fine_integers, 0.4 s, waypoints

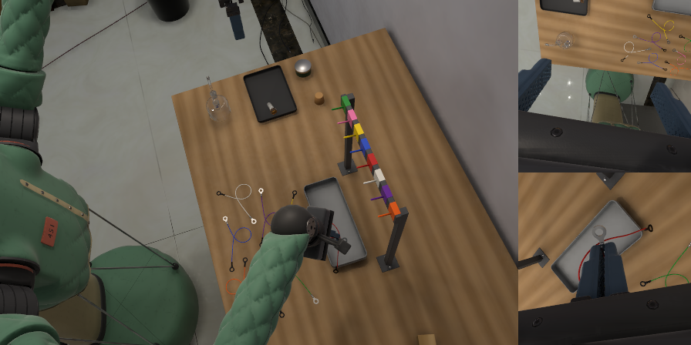R 813 -186 994, 42 10 -90, -40 -87 -28, 3. L 706 221 1355, 0 0 -100, 0 -100 0, 110. Camera 722 -570 2136, -4 46 -89, 97 -18 -14
81297,-18584,99380,-27971,6892,-5838,342,70597,22121,135503,31416,6,-39,11000

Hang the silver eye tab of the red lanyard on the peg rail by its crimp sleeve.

83335,-10858,110126,-24237,6406,-11651,0,70562,22154,135517,31414,6,-17,11000
